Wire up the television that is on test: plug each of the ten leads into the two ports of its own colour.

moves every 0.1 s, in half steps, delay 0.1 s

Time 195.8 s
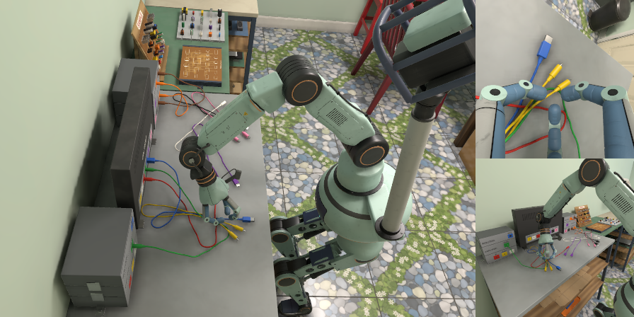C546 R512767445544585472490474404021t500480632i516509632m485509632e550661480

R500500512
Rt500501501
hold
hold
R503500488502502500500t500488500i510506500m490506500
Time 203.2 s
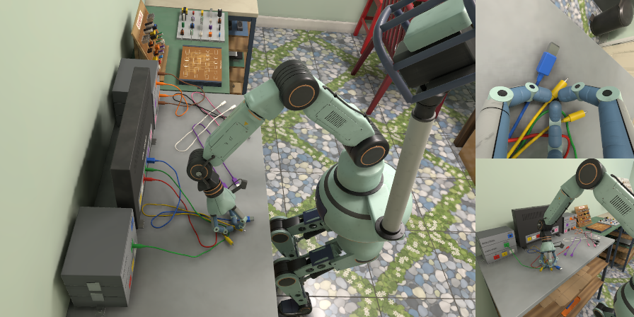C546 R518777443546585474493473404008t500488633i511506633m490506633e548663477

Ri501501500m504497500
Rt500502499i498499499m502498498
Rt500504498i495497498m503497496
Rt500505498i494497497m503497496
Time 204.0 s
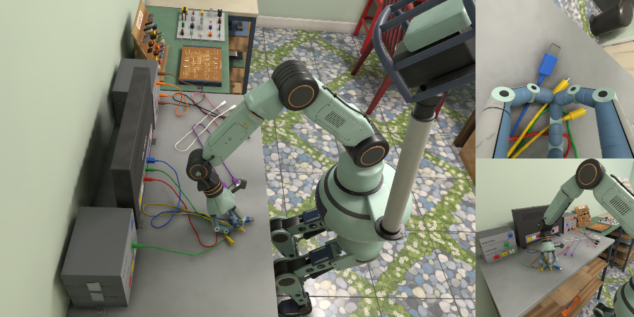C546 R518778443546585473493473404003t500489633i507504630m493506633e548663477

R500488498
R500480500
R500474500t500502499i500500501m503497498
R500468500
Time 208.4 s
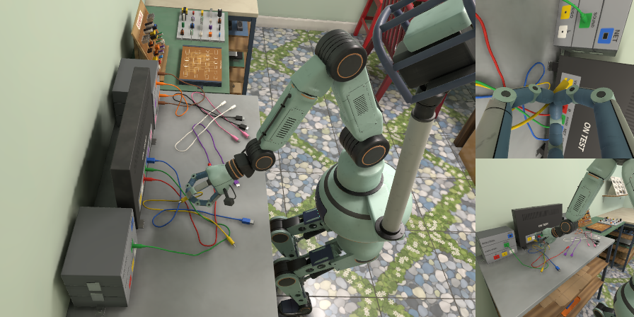C546 R480751451419556480441429538001t500490633i506503630m493506633e573643482

R465504506489534489500t500506496i495498497m508493493
R467504506487532488500
R467506508486532486500
R465508508484530486500
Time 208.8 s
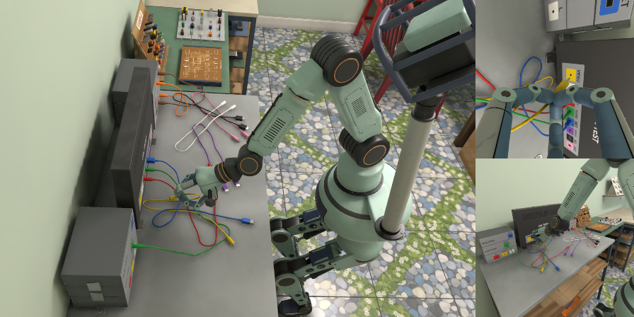C546 R472752452423563495447441561001t500490633i505503630m493506633e570645480

R463510505481528488500
R463514505479528487500
R463518505477528487500
R459526503477526489500
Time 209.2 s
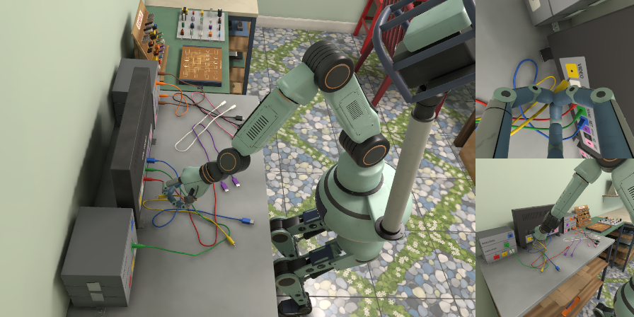C546 R464755453428570499455455577001t500490633i505503630m493506633e564649478

R459530503479524489500
R473520503487514492500
R492506499494504497500
hold
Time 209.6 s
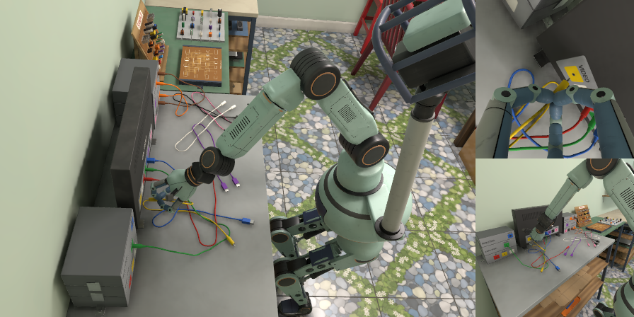C546 R459759453432573499462466586001t500490633i505503630m493506633e559653477

hold
R490500501502506502500
R482502500502510502500
R486506500
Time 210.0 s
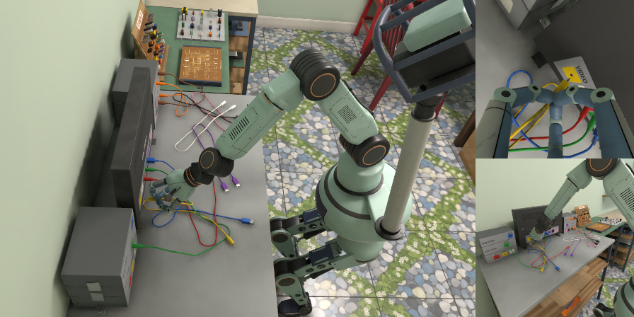C546 R457759453432573502466465587001t500490633i505503630m493506633e557654476

R491508505500502500500
R493508507
R493506505
R494502501499500504500
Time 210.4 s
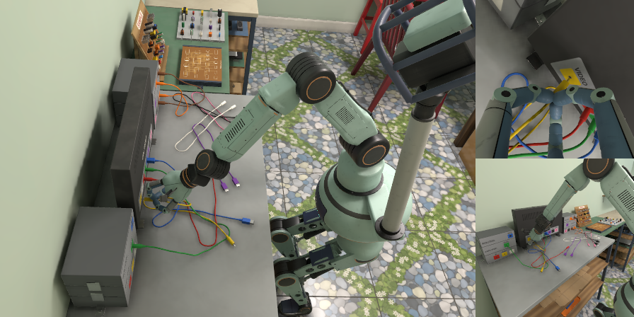C546 R455761454432573503467465588001t500490633i505503630m493506633e556656476

R492496497499500506500
R491494495501500506500t500507496m509493493
R491492495501500508500t500508495i494497496m510493492
Rt500509494i493496495m512492490
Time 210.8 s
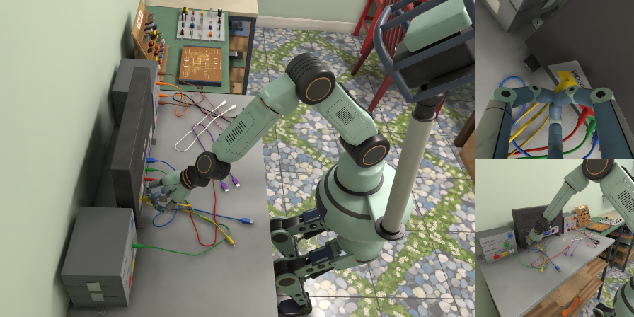C546 R454760453428570503468464588001t500490633i505503630m492506634e556656475

R494498499
hold
hold
hold
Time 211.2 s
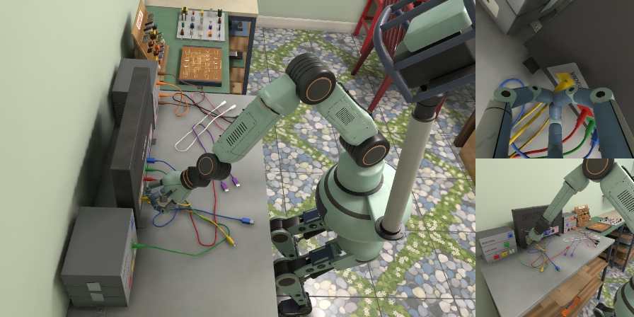C546 R454760453428569503469464588001t500490633i505503630m492506633e556656475

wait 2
R492500501501500508500t500511493i491495493m514491488
R488500500500500514500t500514490i487493489m518489484
R482500498500500512500m518488483
R476500499501500508500t500514489i487493489
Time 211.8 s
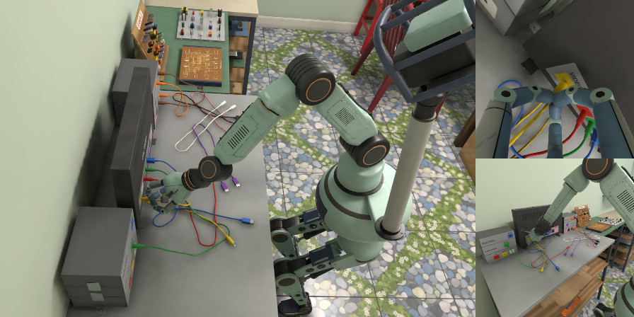C546 R453760453424565503471462588001t500490633i505502630m492506634e555657475

R472500500499500506500
R474500501
R474498501
hold
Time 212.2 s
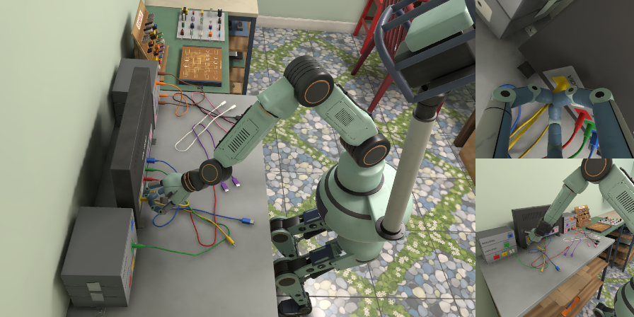C546 R452760453422563503472461588001t500490633i504502629m491505633e554658475

hold
R488500500t500512493i491495494m516491488
R498500500t500510494i494497496m513493491
R502500500t500508496i496498498m511494493
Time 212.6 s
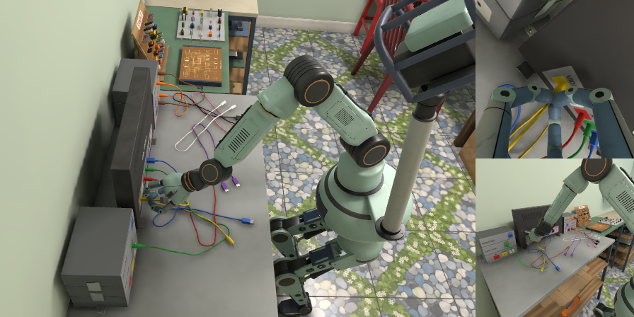C546 R452760453422563503472461588001t500490633i504502629m491505633e555657475

R506500501t500507496i497498498m510494493
R506500501t500503497i500500499m506496495
R506500501t500496498i507504501m497500497
R508498499t500491500i511506502m492503499
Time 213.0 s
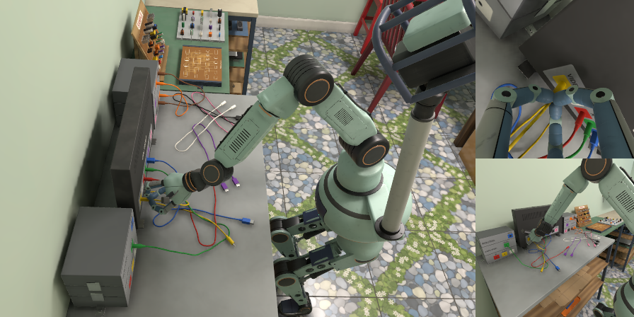C546 R453760453422562503472461588002t500490632i506503630m492506633e555657475

Rt500490500m491504499
R506498501t500493501i507504502m492504501
R506498501t500498500m497502501
R510490501
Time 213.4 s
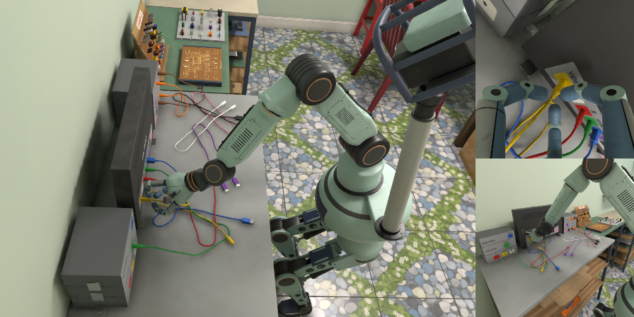C546 R455759453422562503472461588022t500481633i516509633m483510633e556656475

R514484500502498500500
R522472499507490505500
R531464498513480512500
R535468496514474514500
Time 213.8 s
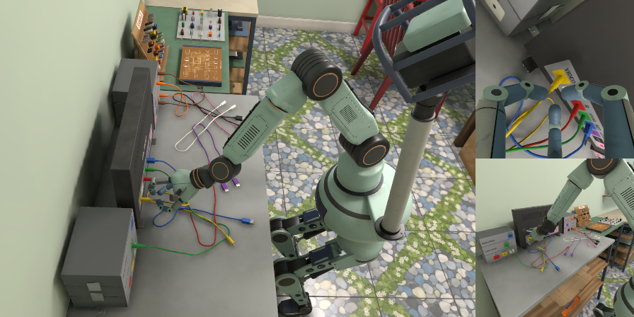C546 R460752453418558499466453582022t500481633i516509633m484510633e561651477

R537476495517470512500
R535484494515468512500
R533490494513468512500
R533494494511468511500
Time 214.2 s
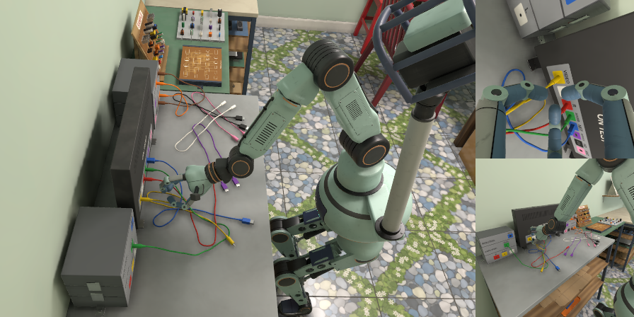C546 R467749452415552487455443568022t500481633i516509633m484510633e566647480

R535496492509466509500
R533498492505466507500
R531502492503466506500
R533504492503466504500
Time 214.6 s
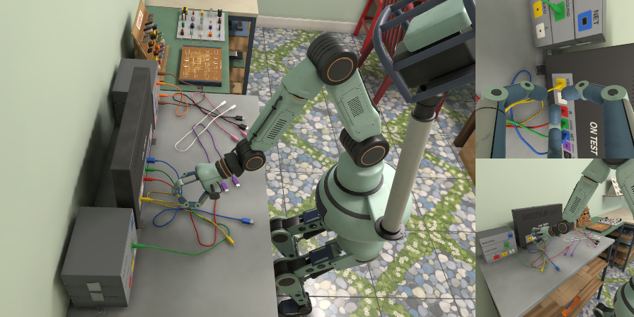C546 R474749450418547468443436552022t500481633i516509633m484510633e568645484

R534506490502464502500
R532506490500464500500
R531506492500464500500
R531506492500464500500
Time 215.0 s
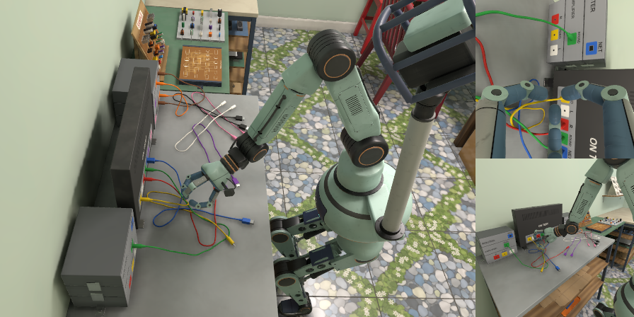C546 R483750447430547446432435533022t500481633i516509633m484510633e568645487

R529508492501462496500
R529510492501462494500
R529510494501462494500
R525510493503464494500
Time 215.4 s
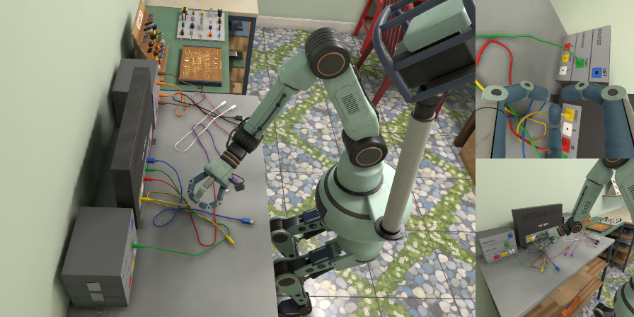C546 R489752445446549431424437515022t500481633i516509633m484510633e566646491

R525510493505464495500
R525510491507464495500
R523510493507464495500
R521510493509464493500
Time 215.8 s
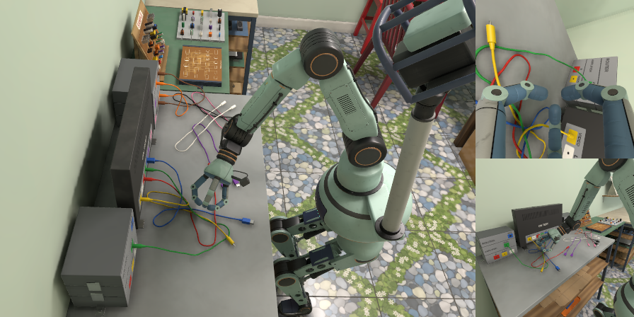C546 R495754443468554422421440491022t500481633i516509633m484510633e563648492

R519510492511464493500
R519512492511466495500
R517512494513466496500
R517510494515466496500
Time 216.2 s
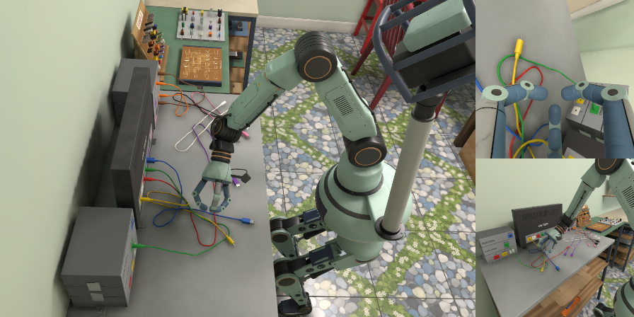C546 R500757442494563423425446462022t500481633i516509633m484510633e559651492

R517512494515468496500
R515512494517468496500
R515512494519468496500
R513516494519468496500
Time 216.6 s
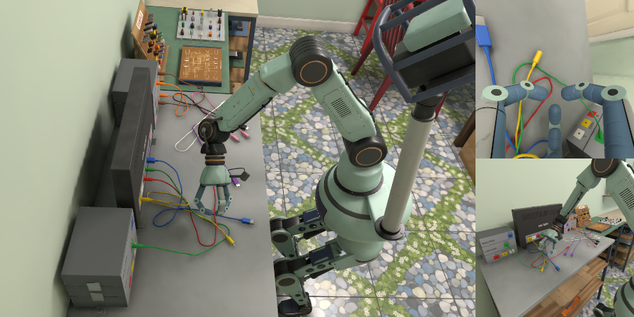C546 R503760441511571431434453441022t500481633i516509633m484510633e557653489

R513516492519468496500
R511518491521470497500
R511520493521472497500
R509524493522472499500
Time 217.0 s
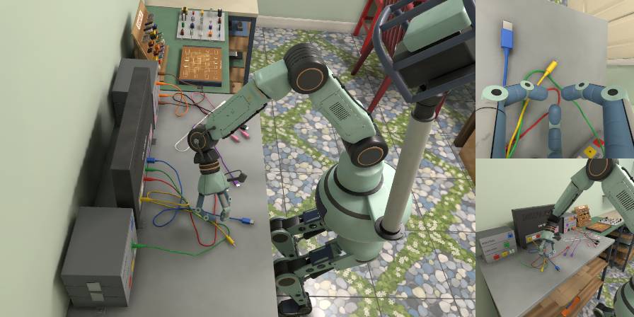C546 R506764440527580447449465421022t500481633i516509633m484510633e553657484

R509524493520474499500
R504514497512484500500
hold
R500500500502498500500
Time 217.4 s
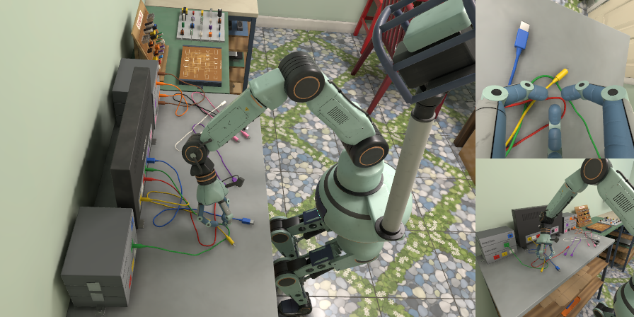C546 R508767439533585459460473413022t500481633i516509633m484510633e551659481

hold
hold
R517512480500490500500t500498500i501501500m499501500
R531524460500480502500
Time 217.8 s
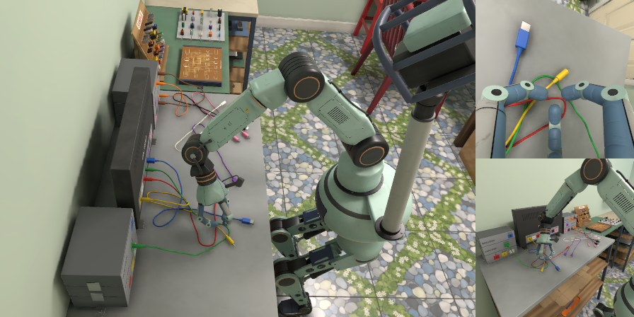C546 R510769436536585461465474410023t500480633i517509633m483510633e551659480

R536530452502478502500
R534528456502478500500
R524528471500486500500
R510526485
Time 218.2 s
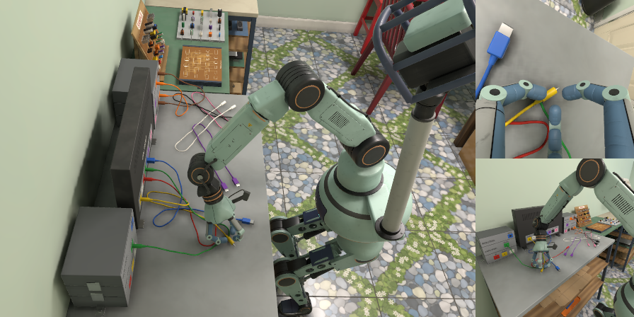C546 R516775429539586467477474406025t500479633i517510633m483511633e550662473

R505520495
R500512498
R500506500
hold
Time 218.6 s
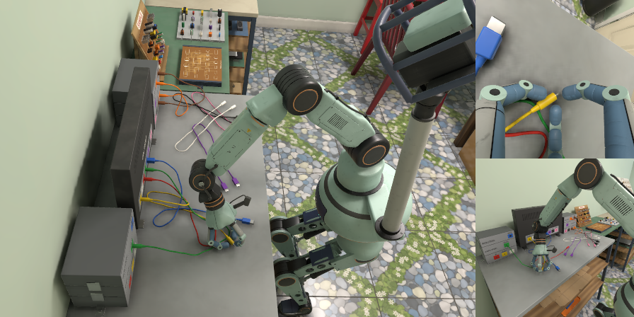C546 R517777428539586467477474406024t500480632i517510633m484511632e549663473

Rm498499500
Rt500505501i496497500m503496501
hold
Ri495497500
R500504500t500504500i495498500m504497500
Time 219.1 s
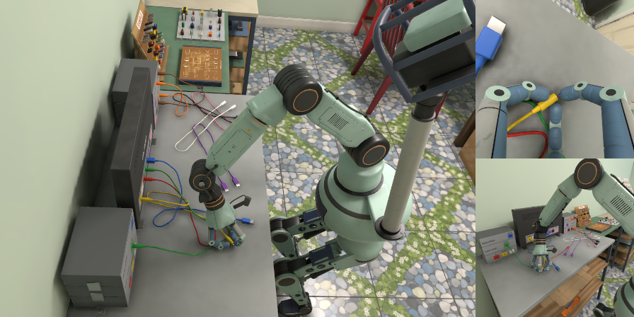C546 R517777428539586467477474406015t500484633i514507633m487509633e549663473

Rt500504500i495498500m504497500
Rt500502500i495498500m502498500
Rt500498500i495497500m499499500
Ri498498500
